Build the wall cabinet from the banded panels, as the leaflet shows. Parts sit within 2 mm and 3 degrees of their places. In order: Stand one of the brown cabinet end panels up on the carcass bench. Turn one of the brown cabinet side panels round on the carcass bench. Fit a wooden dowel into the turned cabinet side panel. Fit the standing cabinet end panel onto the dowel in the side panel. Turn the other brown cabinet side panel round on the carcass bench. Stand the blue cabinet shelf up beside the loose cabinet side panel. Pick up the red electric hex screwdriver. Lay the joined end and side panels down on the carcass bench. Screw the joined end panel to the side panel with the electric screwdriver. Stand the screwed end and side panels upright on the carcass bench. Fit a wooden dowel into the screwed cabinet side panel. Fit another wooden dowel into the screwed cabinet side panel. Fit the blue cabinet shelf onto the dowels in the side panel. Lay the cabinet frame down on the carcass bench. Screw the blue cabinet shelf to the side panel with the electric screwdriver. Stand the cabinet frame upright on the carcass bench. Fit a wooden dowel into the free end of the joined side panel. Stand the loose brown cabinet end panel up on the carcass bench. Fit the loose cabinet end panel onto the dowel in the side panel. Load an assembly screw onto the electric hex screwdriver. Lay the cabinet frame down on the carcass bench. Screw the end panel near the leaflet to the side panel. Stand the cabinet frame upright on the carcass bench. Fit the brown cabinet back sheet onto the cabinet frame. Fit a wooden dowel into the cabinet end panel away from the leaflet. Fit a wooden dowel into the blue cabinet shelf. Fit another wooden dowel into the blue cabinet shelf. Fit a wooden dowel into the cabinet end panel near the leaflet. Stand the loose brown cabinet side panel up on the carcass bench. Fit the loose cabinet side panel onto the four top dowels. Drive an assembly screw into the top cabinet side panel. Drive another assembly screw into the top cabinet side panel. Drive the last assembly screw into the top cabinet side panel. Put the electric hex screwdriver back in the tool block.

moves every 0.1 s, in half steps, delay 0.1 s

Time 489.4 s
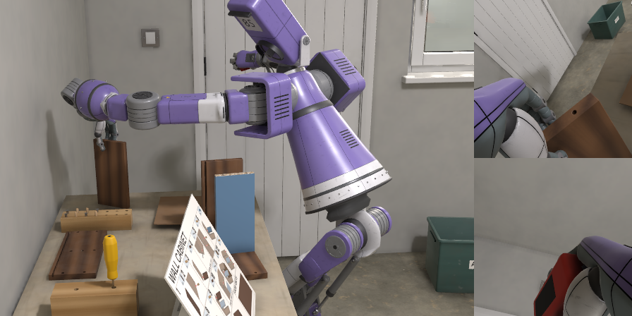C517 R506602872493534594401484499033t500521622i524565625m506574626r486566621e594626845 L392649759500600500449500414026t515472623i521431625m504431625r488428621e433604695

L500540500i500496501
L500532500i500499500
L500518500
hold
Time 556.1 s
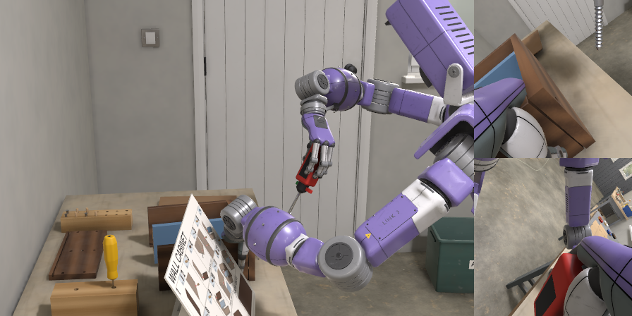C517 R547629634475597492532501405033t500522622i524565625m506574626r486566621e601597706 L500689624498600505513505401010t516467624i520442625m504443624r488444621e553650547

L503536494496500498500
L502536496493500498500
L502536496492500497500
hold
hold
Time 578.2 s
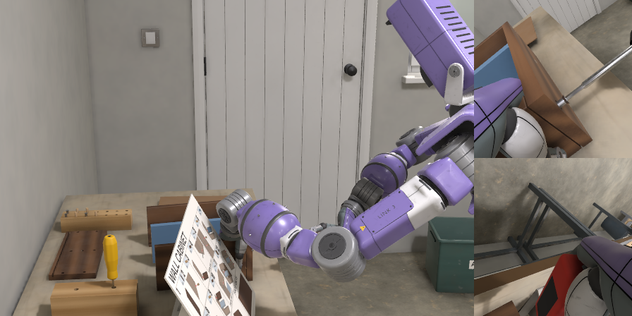C517 R546681636403518485522555419033t497521621i520566624m505574626r484567621e632637715 L499690624501600494514494401010t515468624i520443624m504443624r488445621e550648552

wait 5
R473500497
hold
hold
R476500498
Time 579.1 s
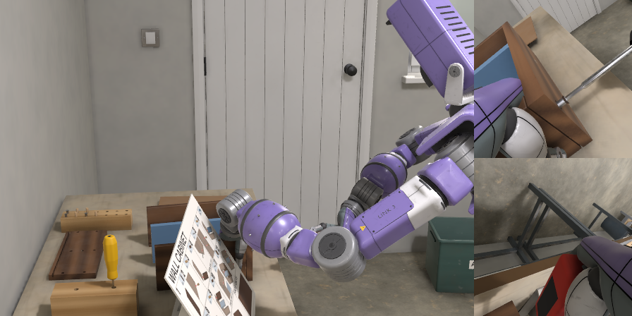C517 R546681636403518485523555420033t497521621i520566624m505574626r484567621e632637715 L499690624501600494514494401010t514468624i520443624m504443624r488445621e550648552

hold
R473500497
hold
R476500498
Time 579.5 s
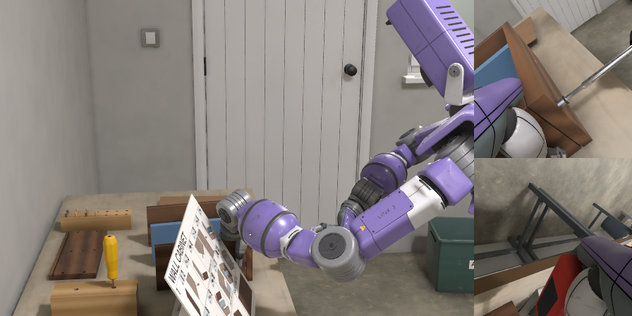C517 R546681636403518485523555420033t497521621i520566624m505574626r484567621e632637715 L499690624501600494514494401010t514468624i520443624m504443624r488445621e550648552

hold
R473500497
hold
R475500499
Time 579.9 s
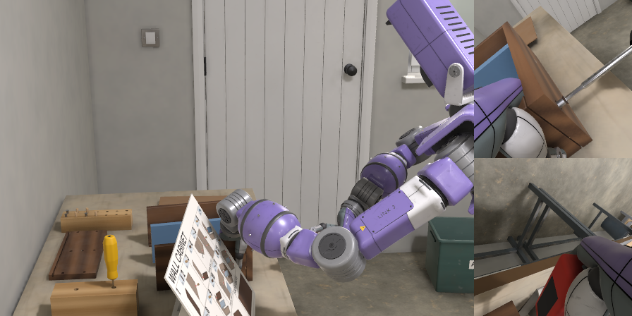C517 R546681636403518485523555420033t497521621i520566624m505574626r484567621e632637715 L499690624501600494514494401010t514468624i520443624m504443624r488445621e550648552

hold
hold
hold
hold
hold
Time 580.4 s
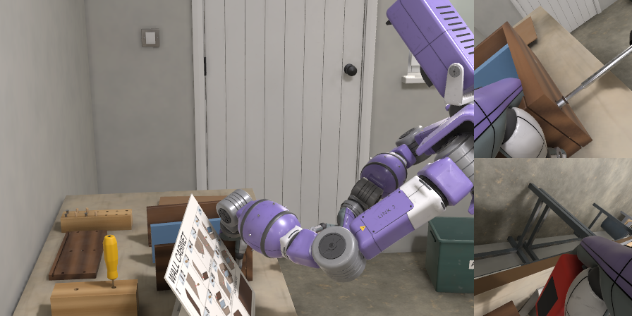C517 R546681636403518485523555420033t497521621i520566624m505574626r484567621e632637715 L499690624501600494514494401010t514468624i520443624m504443624r488445621e550648552

R475500496
hold
hold
hold
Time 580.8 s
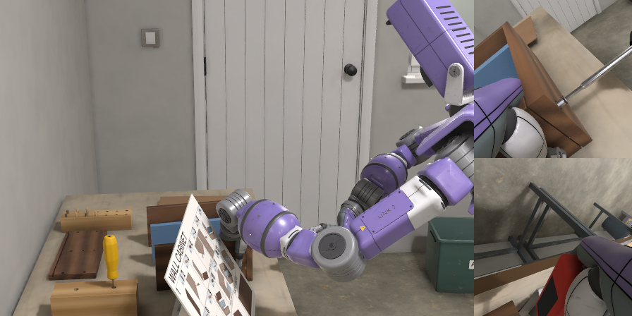C517 R545681636403517485522555420033t497521621i520566624m505574626r484567621e632637715 L499690624501600494514494401010t514468624i520443624m504443624r488445621e550648552

hold
hold
R475500499
hold
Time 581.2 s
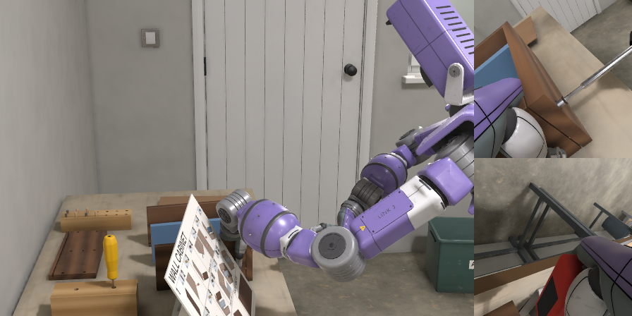C517 R545681636403518485522555420033t497521621i520565624m505574626r484567621e632637715 L499690624501600494514494401010t514468624i520443624m504443624r488445621e550648552

hold
hold
hold
R475500499
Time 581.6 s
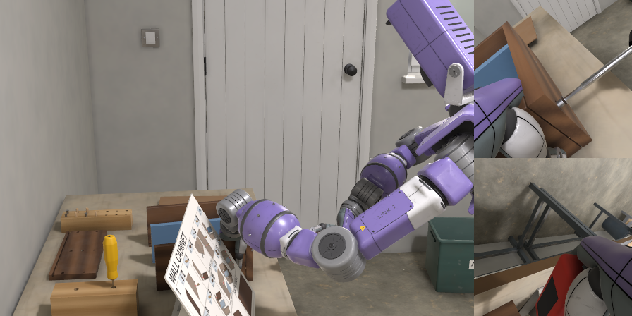C517 R545681636403518485522555420033t497522621i520565624m505574626r484567621e632637715 L499690624501600494514494401010t514468624i520443624m504443624r488445621e550648552

hold
hold
hold
R475500499
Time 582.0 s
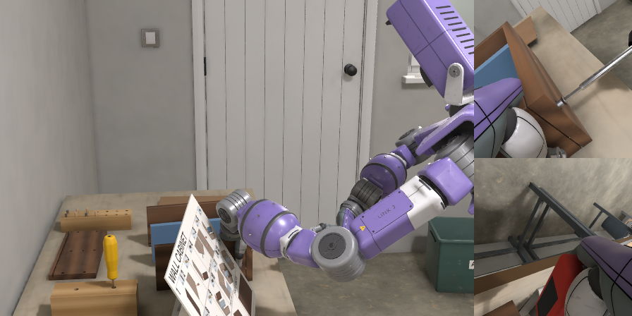C517 R545681636403517485522555419033t497521621i520566624m505574626r484567621e632637715 L499690624501600494514494401010t514468624i520443624m504443624r488445621e550648552

hold
hold
hold
hold
hold
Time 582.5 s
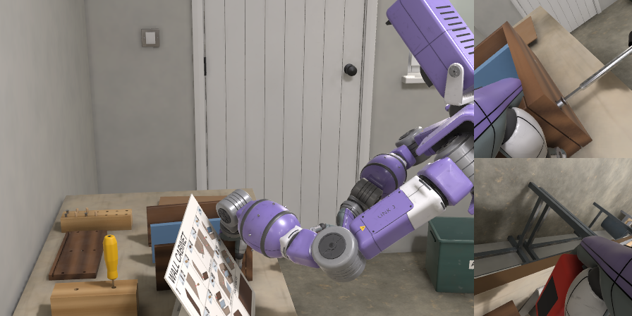C517 R545681636403517485522555419033t497521621i520565624m505574626r484567621e632637715 L499690624502600494514494401010t514468624i520443624m504443624r488445621e550648552

hold
hold
R475500499
hold
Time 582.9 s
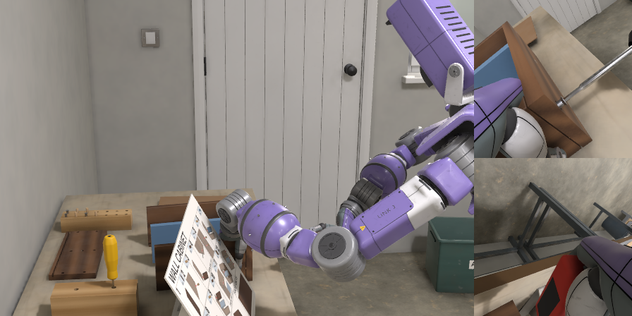C517 R545681636403518485522555419033t495522620i520565624m505574626r484568621e632637715 L499690624502600494514494401010t514468624i520443624m504443624r488445621e550648552

hold
hold
hold
hold
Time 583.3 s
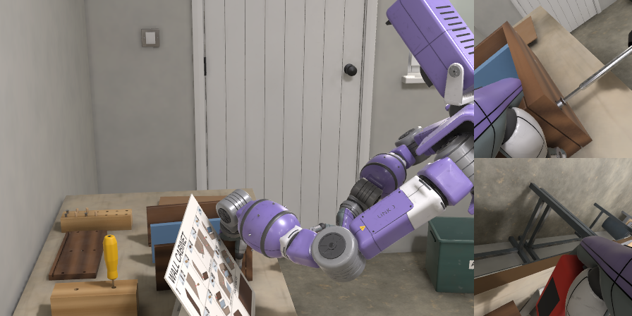C517 R545681636403518485522555420033t495522620i520565624m505574626r484568621e632637715 L499690624502600494514494401010t514468624i520443624m504443624r488445621e550648552

hold
hold
hold
R473498497
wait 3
R476498498
hold
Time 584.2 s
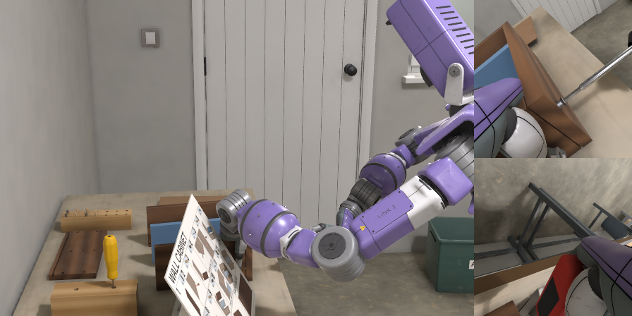C517 R545681636403518485523555420033t495522620i520565624m505574626r484568621e631637715 L499690624502600494514494401010t514468624i520443624m504443624r488445621e550648552

R473500497
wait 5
R476498498
hold
R473500497
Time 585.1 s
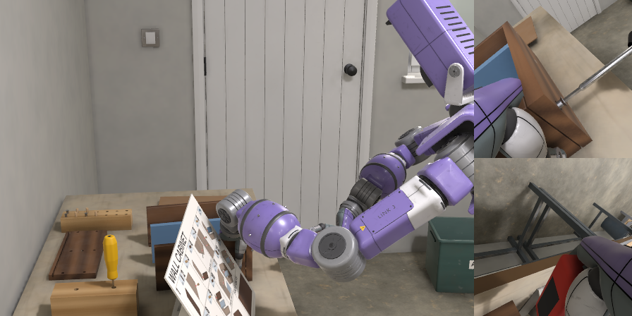C517 R545681636403518485523555420033t496522621i520565624m505574626r484568621e631637715 L499690624502600494514494401010t514469624i520443624m504443624r488445621e550648552

hold
hold
R476498498
hold
R475500499
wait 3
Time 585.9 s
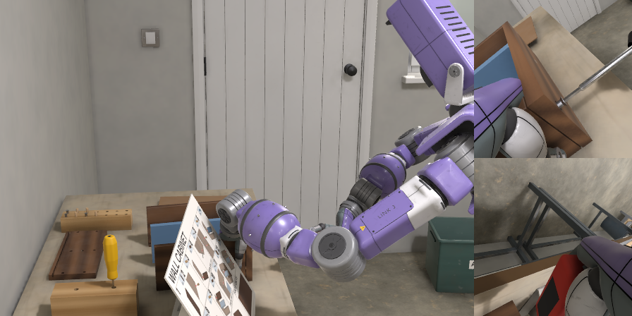C517 R545681636403518485523555419033t496522621i520565624m505574626r484568621e631637715 L499690624502600494514494401010t514469624i520443624m504443624r488445621e550648552

R473500497
hold
hold
R476498498
hold
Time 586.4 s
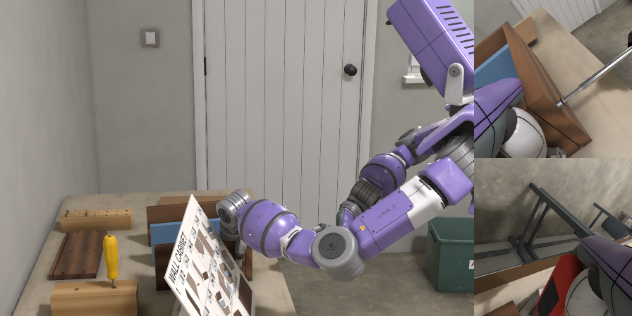C517 R545681636403517485522555420033t495522620i520565624m505574626r484568621e631637715 L499690624502600494514494401010t514469624i520443624m504443624r488445621e550648552

R475500499
R475500499
hold
R475500499
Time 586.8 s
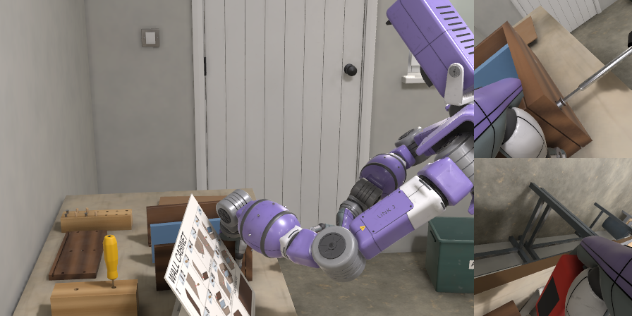C517 R545681636403518485522555420033t495522620i520565624m505574626r484568621e631637714 L499690624502600494514494401010t514469624i520443624m504443624r488445621e550648552

hold
hold
hold
hold
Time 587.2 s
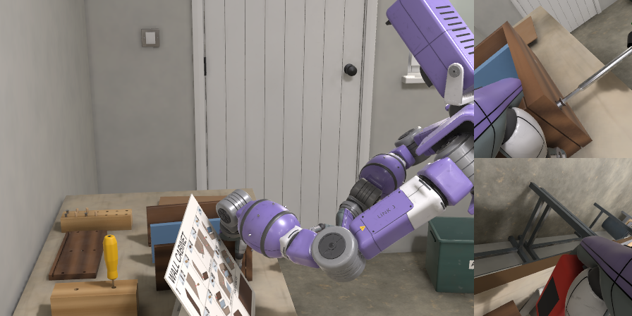C517 R545681636403517485522555420033t496522621i520565624m505574626r484567621e631637715 L499690624502600494514494401010t514469624i520443624m504443624r488445621e550648552

R475500499
hold
hold
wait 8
R473498497
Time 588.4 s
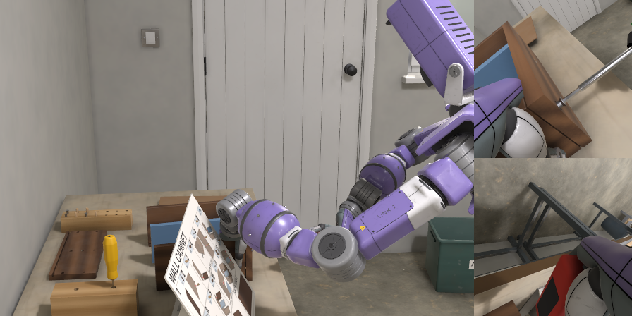C517 R545681636403517485522555419033t495522621i520565624m505574626r484568621e631637715 L499690624502600494514494401010t514469624i520443624m504443624r488445621e550648552

hold
R475498499
hold
hold
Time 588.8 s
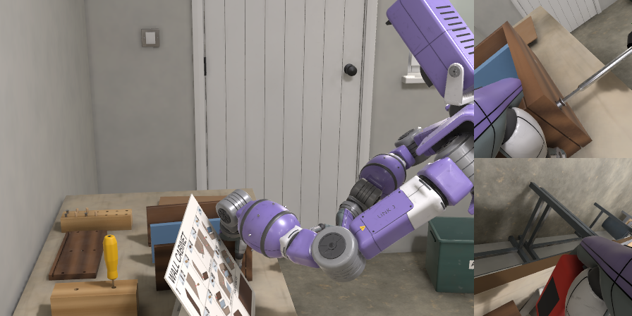C517 R545681636403517485522555420033t495522620i520565624m505574626r484568621e631637714 L499690624502600494514494401010t514469624i520443624m504443624r488445621e550648552

hold
hold
hold
hold
